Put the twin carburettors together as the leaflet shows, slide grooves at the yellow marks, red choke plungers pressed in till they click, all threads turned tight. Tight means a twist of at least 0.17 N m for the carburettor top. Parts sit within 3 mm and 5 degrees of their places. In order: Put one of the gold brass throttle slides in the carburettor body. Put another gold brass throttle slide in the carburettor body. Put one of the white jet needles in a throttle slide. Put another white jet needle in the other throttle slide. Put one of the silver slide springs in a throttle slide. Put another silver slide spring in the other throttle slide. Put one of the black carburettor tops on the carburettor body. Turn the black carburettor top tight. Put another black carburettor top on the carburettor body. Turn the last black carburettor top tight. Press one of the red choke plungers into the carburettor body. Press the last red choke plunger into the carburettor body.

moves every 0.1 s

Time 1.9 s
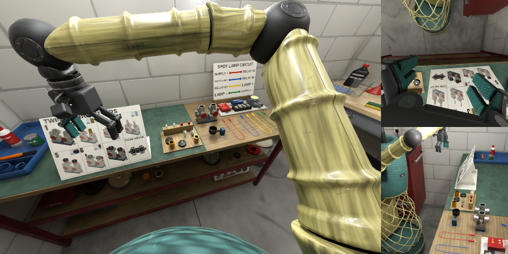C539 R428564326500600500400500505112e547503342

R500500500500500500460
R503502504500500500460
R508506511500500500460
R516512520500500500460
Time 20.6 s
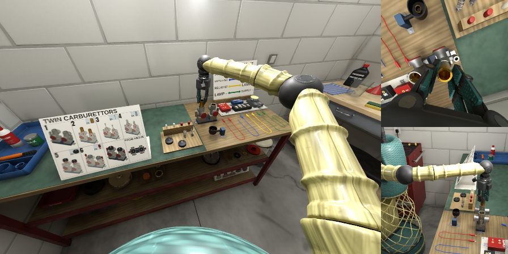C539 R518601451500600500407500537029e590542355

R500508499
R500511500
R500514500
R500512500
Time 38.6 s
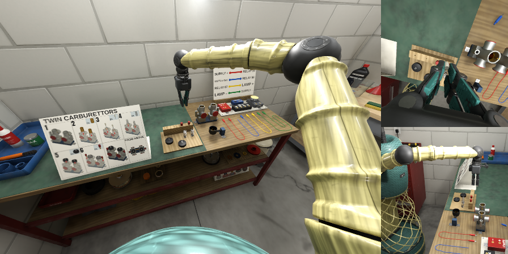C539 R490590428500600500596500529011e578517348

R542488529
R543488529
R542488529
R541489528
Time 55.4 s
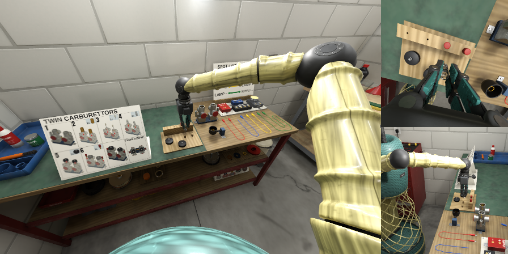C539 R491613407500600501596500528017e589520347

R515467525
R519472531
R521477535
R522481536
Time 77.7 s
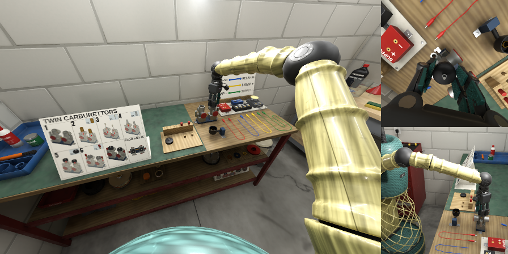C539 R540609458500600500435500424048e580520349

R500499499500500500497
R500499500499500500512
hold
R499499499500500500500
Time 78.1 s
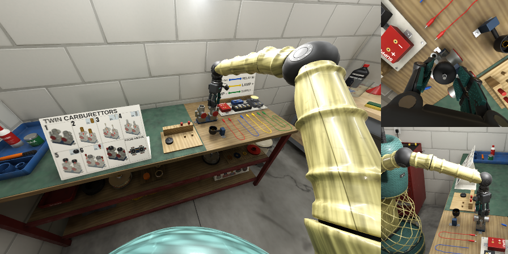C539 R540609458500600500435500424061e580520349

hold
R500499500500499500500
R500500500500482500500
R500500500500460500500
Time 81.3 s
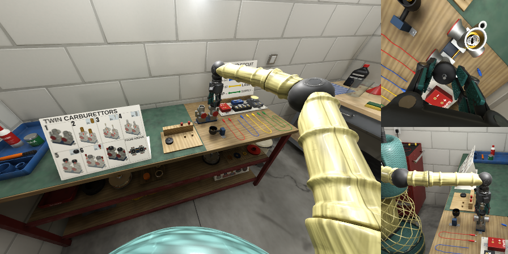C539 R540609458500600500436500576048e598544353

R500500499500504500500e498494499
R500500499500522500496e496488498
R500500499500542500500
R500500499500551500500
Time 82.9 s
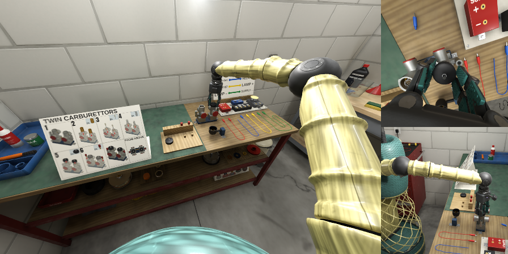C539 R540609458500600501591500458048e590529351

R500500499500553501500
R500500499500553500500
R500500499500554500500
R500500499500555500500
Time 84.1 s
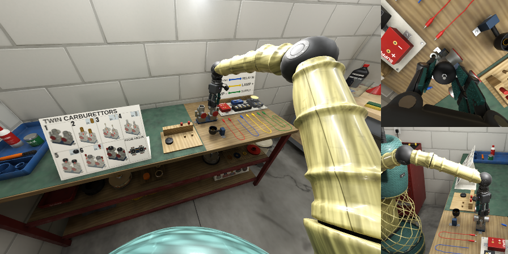C539 R540610458500600500432500426048e577517348

hold
R500499499500500500512
hold
hold
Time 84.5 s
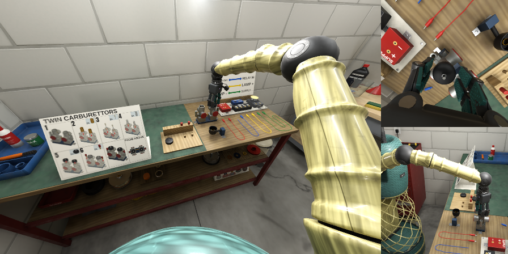C539 R540609458500600500432500426060e577517348

hold
R499500500500493500500
R499500500500472500500
R500500500500453499500
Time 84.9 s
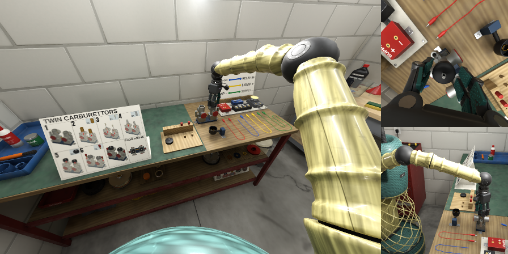C539 R540609458500600500447500415060e579518349

R501500500500446499500
R500501500500446500500
R500500500500445500500
R499500500500445500500
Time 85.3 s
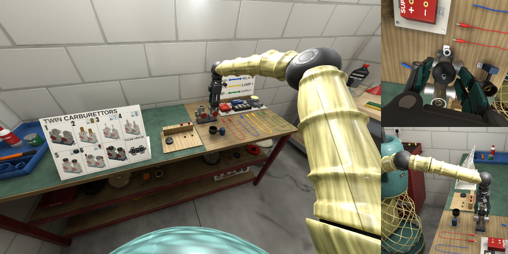C539 R540609458500600500526500404060e585524350

R500500500500447499500
R500500500500448499500e507508501
R499500499500448500500
R500499499500448500500
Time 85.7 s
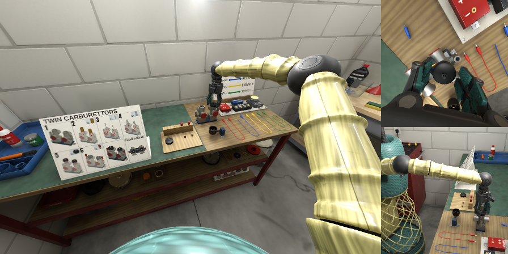C539 R540610458500600500588500452060e589528351

R500500500500448500500
R499501500500448500500
R499500500500448500500
R500499500500448500500
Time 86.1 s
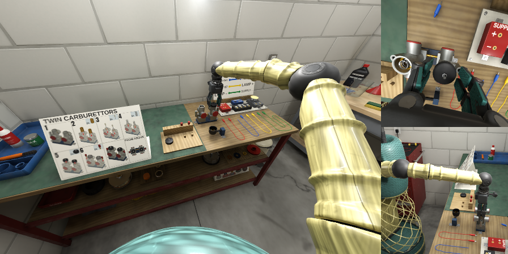C539 R540609458500600500596500528060e593533351

R500500499500447500500
R500500500500447500500
R500500500501448499500
R499500499501448499500
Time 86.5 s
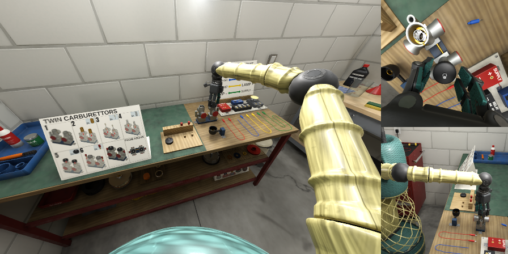C539 R540610458500600500546500589060e595537352

R499499499500448500500e502506502
R500500500500448500500
R499500500500448500500
R500501500500448499500e504513502
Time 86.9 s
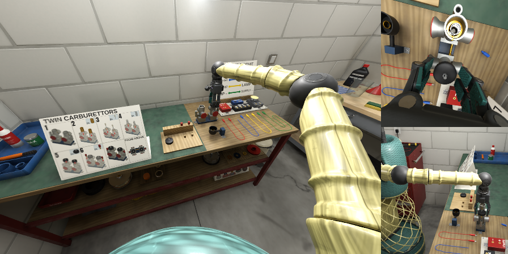C539 R540609458500600500470500595060e597541352

R500500500500458499500
R500500500500478500500
hold
hold
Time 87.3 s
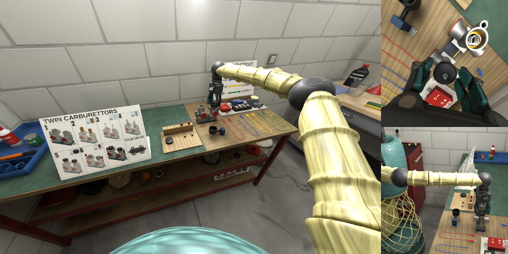C539 R540609458500600500435500576060e598543353

R499500500500501500483
hold
hold
R500499499
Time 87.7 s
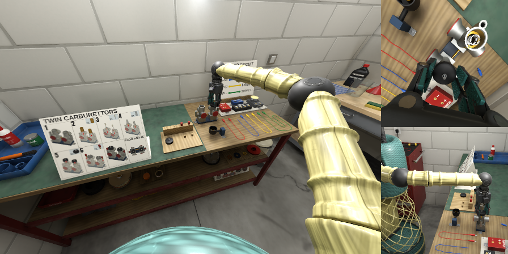C539 R540609458500600500436500577047e598543353

hold
R500499499500500500495
R500499499500510500500e499495499
R500499499500530500500
R500499499500546500500
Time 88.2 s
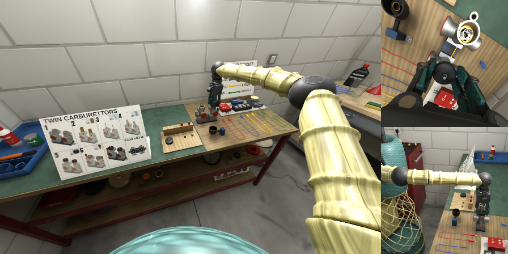C539 R540610458500600500461500592047e597542352

R500499499500552500500
R500499499500553500500e495488498
R500499499500553501500
R500499499500553501500
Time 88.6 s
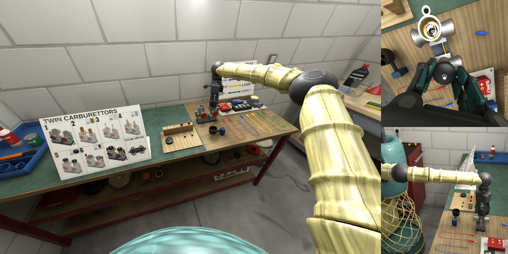C539 R540610458500600501538500593047e595538352

R500499499499553500500
R500499499499554500500
R500499499500554501500
R500499499500553501500
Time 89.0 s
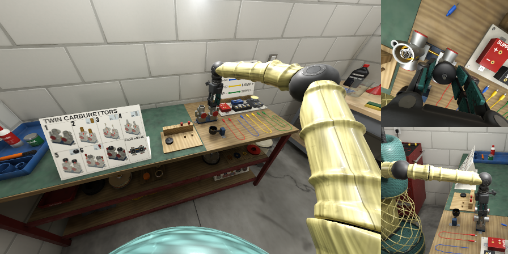C539 R540610458500600501593499537047e593534351

R500499499499552501500
R500499499499553501500e492488498
R500499499500553501500
R500499499500553501500
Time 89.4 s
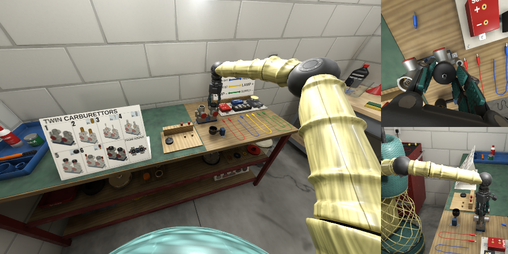C539 R540610458501600500592499460047e590529351

R500499499500553501500
R500499499500552501500
R500499499501553501500
R500499499501555501500
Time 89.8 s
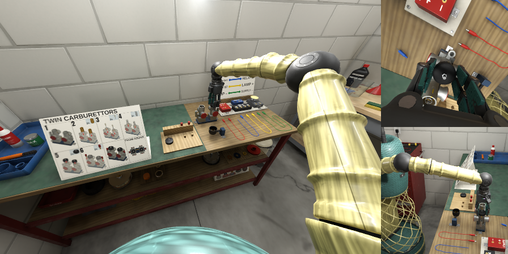C539 R540610458500600499535499406047e586526350

R500499499501555501500e488486497
R500499499500555500500
R500499499500555500500
R500499499500555500500
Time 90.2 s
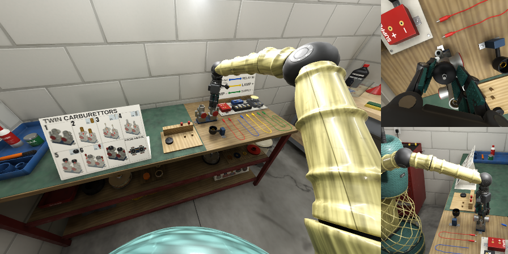C539 R540610458500600500455500411048e581520349

R500499499500542500500
R500499499500520500500
hold
R500499499500502499494
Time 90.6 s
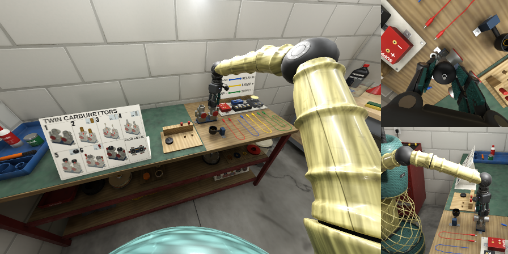C539 R540610458500600500433500426048e578518348

hold
R500499499500501500512
hold
hold
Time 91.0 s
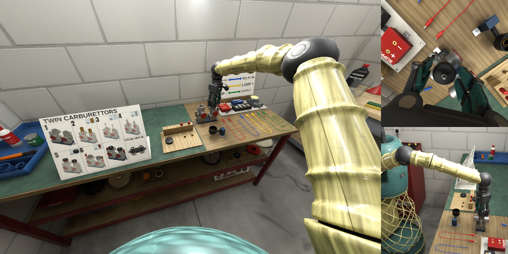C539 R540610458500600500433500426060e578518349

R499499500
hold
hold
R500498500
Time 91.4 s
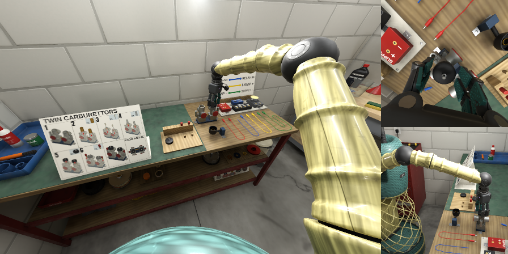C539 R540609458500600500432500426060e578518349

R500490500
R499480499500499500506
R494471494500493500500
R486469488500485500500
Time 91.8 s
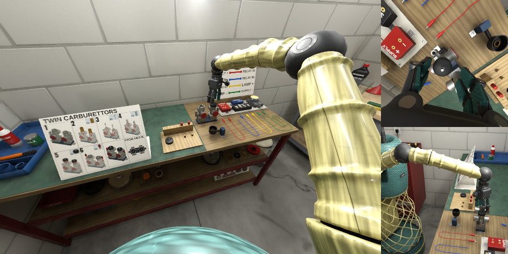C539 R538600456500600500438500421066e578514347

R475483479500478499500
R465499471500474499500
R461510467499472500500
R461511467499472500500
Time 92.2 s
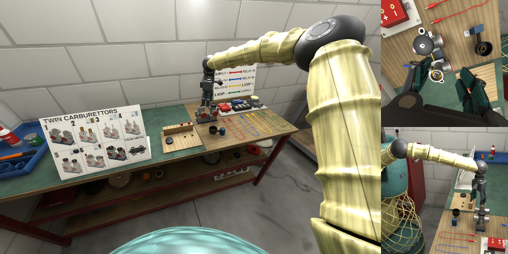C539 R524600444501600500473500404066e579508343

R462513468500472500500
R461513468500472500500e497494497
R461513467499472500500e495496499
R461513467499472500500e495498500
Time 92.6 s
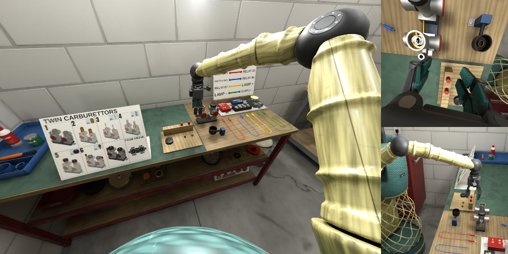C539 R507606429501600500516500401066e577505342

R462513467499472501500
R463513468500472501500
R462513468500473500500
R461513467500473500500
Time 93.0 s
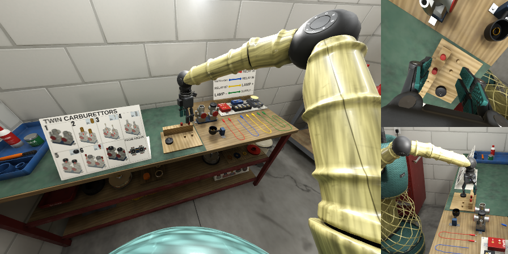C539 R490612415501600501555500417066e574506342

R461513467499472500500
R462513467499472500500
R462514468500472500500
R463514469500473500500
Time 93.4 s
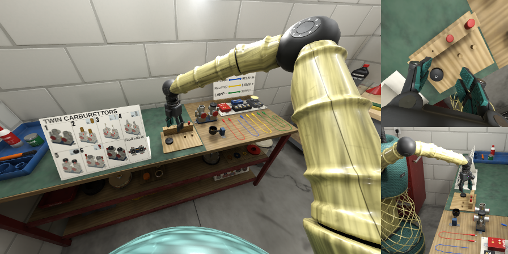C539 R474618400501600501585500448066e568508345

R469517474499477500500
R478519481499482501500
R488519490500490501500
R496515497
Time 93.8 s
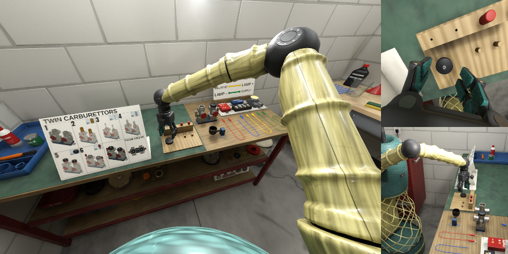C539 R465625393500600500595500468066e563513348

R499510499
R500506500
R501503500
R500502500
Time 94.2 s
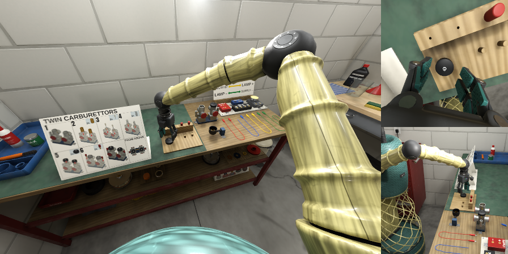C539 R466628393500600500595500467066e562514349

hold
R500500500
hold
hold
R500501500500487500500
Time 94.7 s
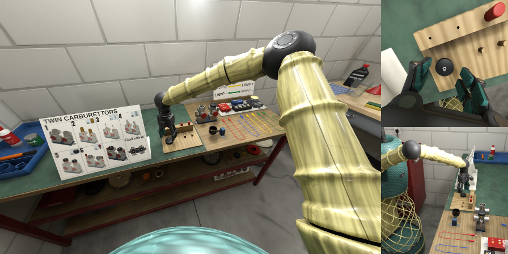C539 R466628393500600500595500470066e562514349

R500502499500473500500
R501503499500468500500
R501505499500471500500
R499512499500482500500
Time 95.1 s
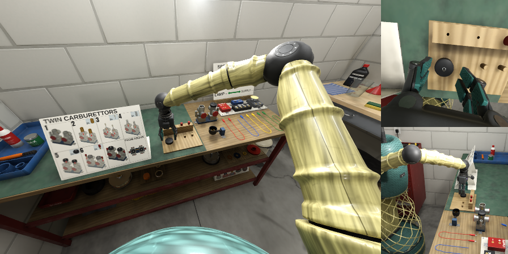C539 R466630393500600500599500513066e566520351

R499519500
R500518500
R500512500
R500506500
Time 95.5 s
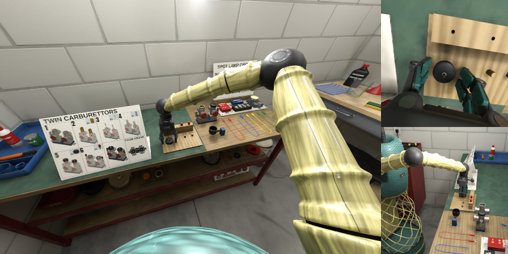C539 R466637393500600500599500515066e565524353

R500503500500500500479
hold
hold
hold
hold
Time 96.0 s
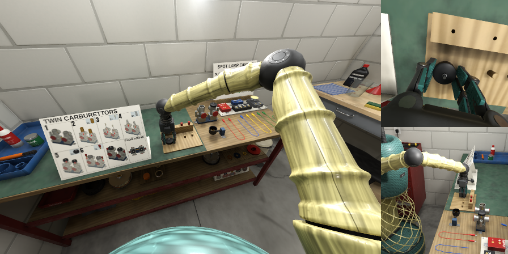C539 R466637393500600500599500515048e565525354

hold
R500490500
R500479500500499500500
R504468504500491500500
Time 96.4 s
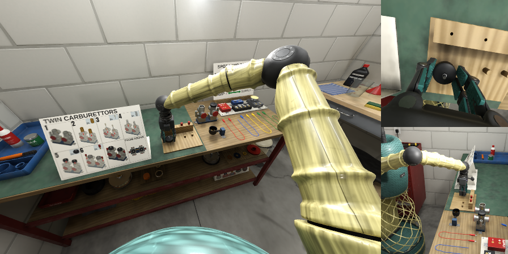C539 R466631393500600500598500517048e566523353

R509463510500481500500
R515467516500472500500
R517476518500465499500
R518483520500463499500
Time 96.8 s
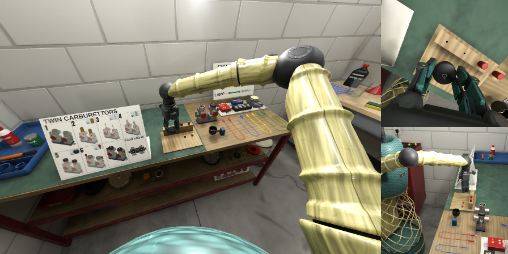C539 R472618400500600500581500559048e574522351

R519486521500462499500
R520488522500462500500
R521488522500463500500
R521490523500463500500
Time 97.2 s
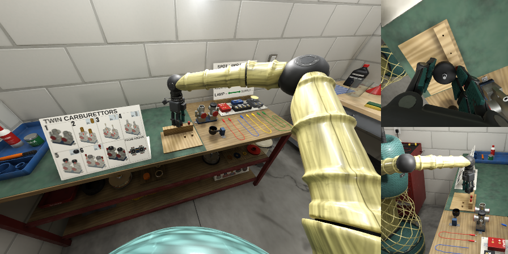C539 R481613410500600500537500593048e582528352

R520490523501462500500
R521490523501462500500
R521490522500462499500
R521490523500463499500
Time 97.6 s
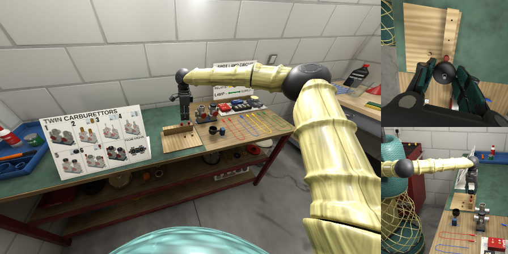C539 R490609421500600499480500598048e588533353

R520491523501463500500
R521491522501462500500
R521490523501462500500
R521490523500462499500
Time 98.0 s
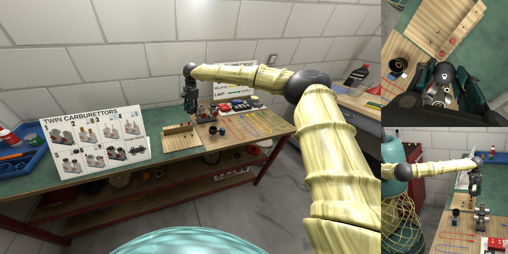C539 R500604431499600500430500572048e591538353

R520491523500462499500
R521490523501463499500
R521490522501463500500
R521490522501462500500
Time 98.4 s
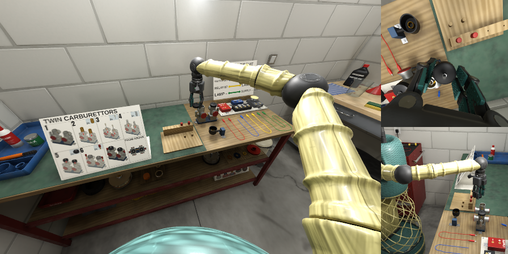C539 R509600441499600500403500523048e592541354

R521492523501463499500
R521495524500469499500
R519500522500476500500
R513507514501486500500
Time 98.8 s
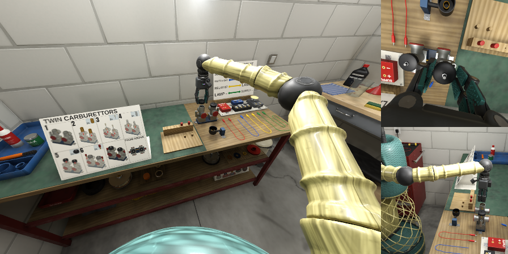C539 R518599451500600499402499481048e590544355

R506511506
R502510502
R500506500
R500503499
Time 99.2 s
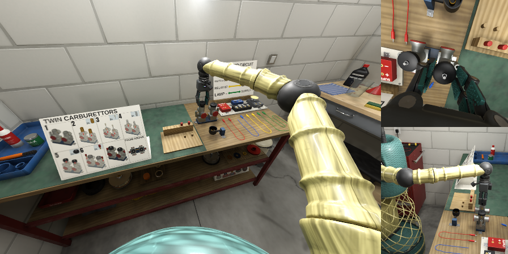C539 R518603451500600500402500479048e591546356

R500501500
R499501500
hold
hold
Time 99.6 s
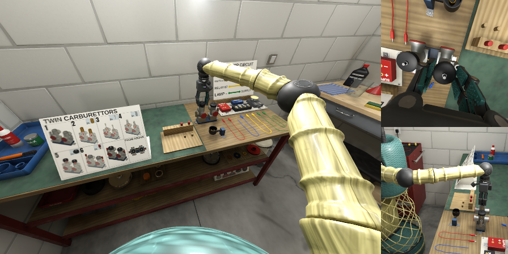C539 R518604452500600500402500479048e591547356

hold
R500504500
R499509500
R499510499
R499507499
